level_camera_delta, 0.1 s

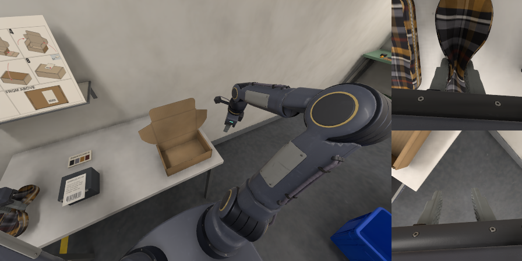R 162 502 484, -8 98 16, 33 -12 94, 43. L -697 597 127, 0 100 0, 92 0 40, 22. Base. Camera 665, 0 74 67, 100 0 0

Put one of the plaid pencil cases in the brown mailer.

R500500500 L538473509501518501499 B500500500
